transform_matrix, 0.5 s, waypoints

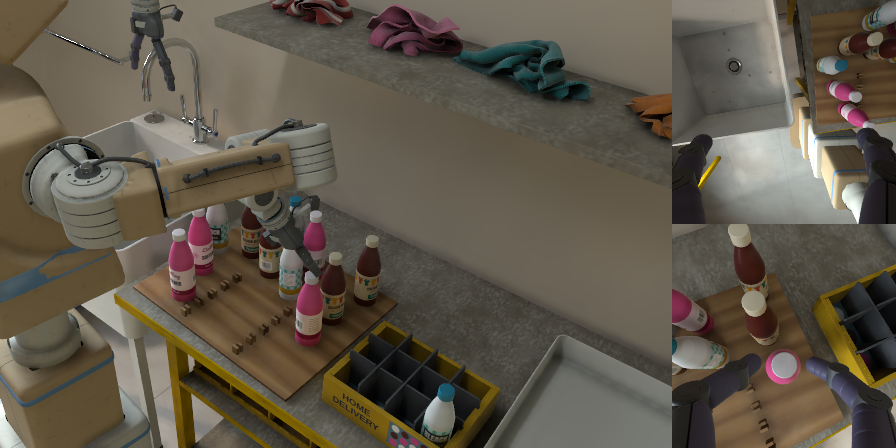R 460 -253 227, 48 -18 -86, -36 -93 0, 40, tips 0 -28 146, 0 28 146. L 454 280 454, 0 0 -100, 0 -100 0, 126, tips 0 75 146, 0 -74 147. Base. Camera -275 -959 1051, 61 54 -58, 70 -71 7
right matrix: 0.801 -0.355 0.481 0.460 -0.304 -0.935 -0.184 -0.253 0.516 0.002 -0.857 0.227; gripper: 0.040; thumb: 0.000 -0.028 0.146; index: 0.000 0.028 0.146
left matrix: 1.000 -0.002 -0.001 0.454 -0.002 -1.000 0.001 0.280 -0.001 -0.001 -1.000 0.454; gripper: 0.126; thumb: 0.000 0.075 0.146; index: 0.000 -0.074 0.147
base: 0.000 0.000 0.000

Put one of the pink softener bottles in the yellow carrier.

right matrix: 0.802 -0.355 0.480 0.460 -0.304 -0.935 -0.184 -0.255 0.514 0.002 -0.858 0.226
left matrix: 1.000 -0.001 -0.001 0.454 -0.001 -1.000 0.002 0.280 -0.001 -0.002 -1.000 0.454
